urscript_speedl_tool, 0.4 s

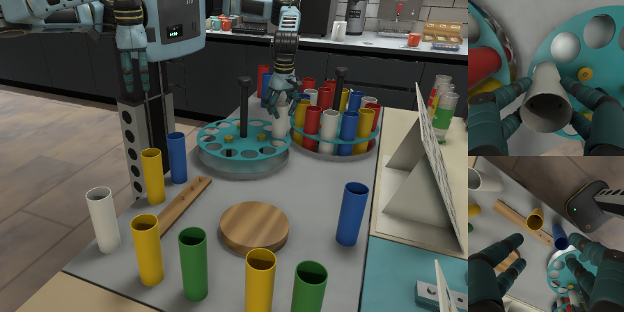R -231 263 818, 0 100 0, -24 0 97, 54, tips 18 -35 131, 19 35 131, -19 35 131, -19 -35 131. L 154 439 1061, 0 100 0, -90 0 -44, 32, tips 19 24 130, 19 -24 130, -19 -24 131, -19 25 130. Base. Camera 593, 0 50 87, 100 0 0

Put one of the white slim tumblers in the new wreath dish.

speedl(in_tool([0.000, 0.000, 0.000, 0.00, 0.00, 0.00]), a=5) # right
rq_move(132) # right
set_thumb([0.000, 0.000, 0.000]) # right
set_index([0.000, 0.000, 0.000]) # right
set_middle([0.000, 0.000, 0.000]) # right
set_ring([0.000, 0.000, 0.000]) # right
speedl(in_tool([-0.002, 0.000, 0.028, 0.00, 0.00, 0.00]), a=5) # left
rq_move(218) # left
set_thumb([0.000, 0.000, 0.000]) # left
set_index([0.000, 0.000, 0.000]) # left
set_middle([0.000, 0.000, 0.000]) # left
set_ring([0.000, 0.000, 0.000]) # left
set_base([0.000, 0.000, 0.000])
